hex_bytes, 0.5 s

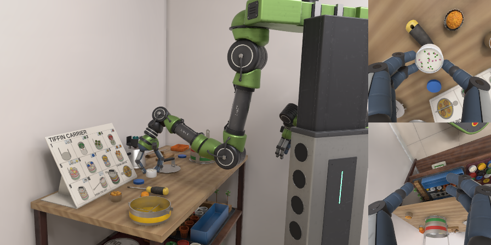R 499 390 1554, -15 97 21, -64 6 -76, 56, tips 0 -37 145, 12 36 146, -12 36 147. L -139 419 1348, 9 99 -5, -93 6 -35, 39, tips 0 28 145, 12 -30 147, -12 -25 146. Base. Camera 1342, 0 15 99, 100 -2 0

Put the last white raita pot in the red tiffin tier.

8008008008008008008EB8008008008008008008008008007D37D07F7800800800CF5800800800800800800800800800800800800
